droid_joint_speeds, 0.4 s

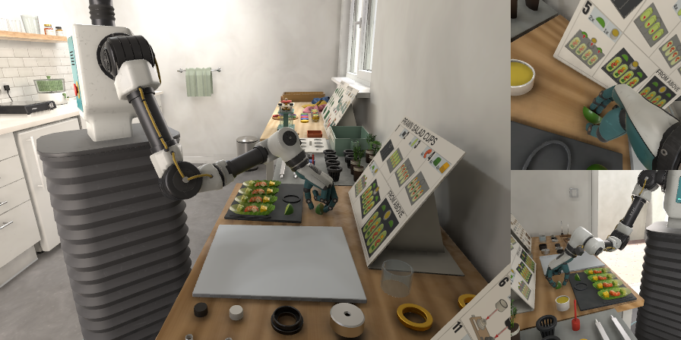R joints 7 22 98 -7 -80 53, 452 -425 15, 0 0 -100, 64 -77 0, 28, tips 15 26 124, 24 68 126, 6 68 125, -10 40 66, -22 39 59. Torso joints 347. Base. Camera -183 -1079 434, 51 80 -32, 84 -54 -2

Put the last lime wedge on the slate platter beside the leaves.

[0.00, 0.00, 0.00, 0.00, 0.00, 0.00, 0.87, 0.000, 0.010, 0.000, 0.000, -0.015, 0.000, 0.000, -0.013, 0.000, 0.000, 0.000, 0.000, 0.000, 0.000, 0.000, 0.000, 0.000, 0.000, 0.000]
